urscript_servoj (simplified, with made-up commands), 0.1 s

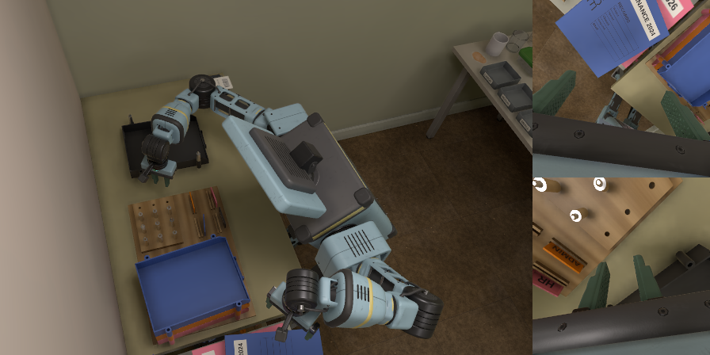R joints 121 61 -85 108 91 -95 -4, 492 -330 122, 0 -1 -100, 77 -63 1, 32. L joints 32 130 31 101 138 -106 56, 357 371 432, 0 0 -100, 45 -89 1, 110. Torso joints 353. Base. Camera 648 640 1611, -29 -47 -83, -91 41 8
right: servoj([2.1099, 1.0710, -1.4899, 1.8834, 1.5875, -1.6504, -0.0716])
right: rq_move(181)
left: servoj([0.5562, 2.2735, 0.5448, 1.7564, 2.4075, -1.8531, 0.9807])
left: rq_move(0)
set_torso([0.353])
set_base([0.000, 0.000, 0.0000])

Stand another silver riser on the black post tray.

right: servoj([2.1097, 1.0736, -1.4895, 1.8852, 1.5877, -1.6496, -0.0724])
left: servoj([0.5577, 2.2745, 0.5455, 1.7580, 2.4088, -1.8532, 0.9826])
set_base([0.001, 0.005, 0.0033])
